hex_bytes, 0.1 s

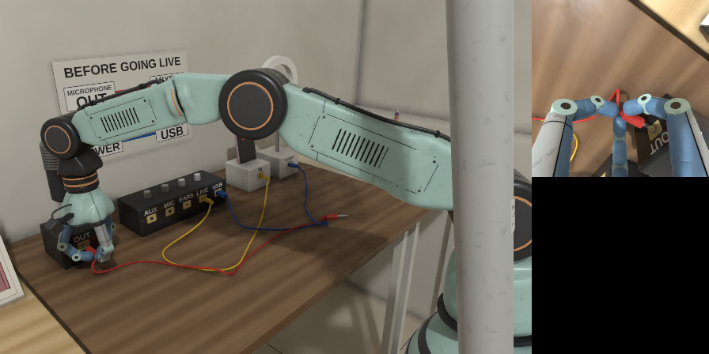R -332 461 709, 4 100 -3, -74 5 67, 10, tips 0 -11 131, 12 6 132, -12 6 132. Base. Camera 493, 0 38 93, 100 0 0

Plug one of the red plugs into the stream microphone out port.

7FC82A7F97DF7FD802FFF800800800800800800800800800800800800
